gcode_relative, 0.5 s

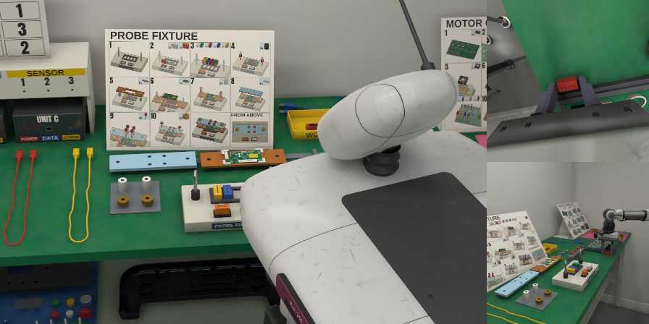R 545 -298 21, 0 0 -100, 97 -26 0, 42. Camera -642 568 1205, 74 -32 -60, -37 -93 3

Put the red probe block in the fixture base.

G91 G1 X-0.1 Y-0.1 Z1.4 A0.0 B0.0 C0.0 S27.0
